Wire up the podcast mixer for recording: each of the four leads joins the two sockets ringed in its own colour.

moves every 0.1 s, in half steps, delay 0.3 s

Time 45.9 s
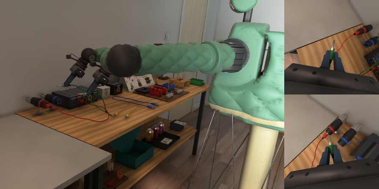C516 R398597631445581480466500594013e535547712 L438596591445582485471497596013e494531477

R496440500501520498500 L500446500498520499500e511478487
R501468503500510500500 L504472501498510499500e501492496
L504488501
hold
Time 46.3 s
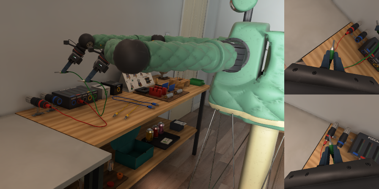C516 R395581630444582493486499599013e532535706 L437581590443582495491499600013e499526471

hold
hold
hold
hold
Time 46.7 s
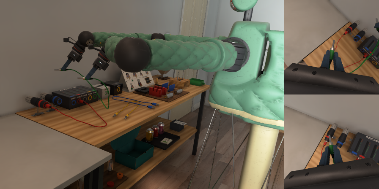C516 R395580630444582493488500599013e532534706 L438580590444582496492500600013e499526470

hold
hold
hold
L504496501
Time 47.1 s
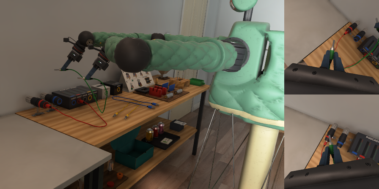C516 R395580630444582493488499599013e532534706 L438580590444582496492500600013e499526470

hold
R517496517500504500500 L507496520500504500500
R537494542499510502500 L512496547500510500500
R553494568499514504500 L515496572499514502500
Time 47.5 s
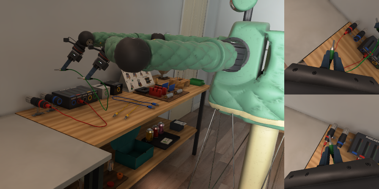C516 R395580630444582493488500599013e532534706 L438580590444582496492500600013e499526470

R563496580499516504500 L518496586499514502500
R567496582499516502500 L520496592500516500500e456498564
R568496580501516503500 L519496589502516501500e459494568
R570496581501518503500 L519496589502518501500
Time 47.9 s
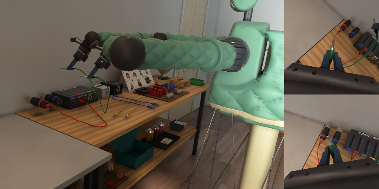C516 R405579643441581499498500600013e539533723 L440580604443582500501500600013e492526480

R568498580499518502500 L518496586500518500500
R565496586499518504500 L516496592502516501500
R567500588496518505500e549508566 L516500596503516503500
R563502587492518503500 L514502598507518505500
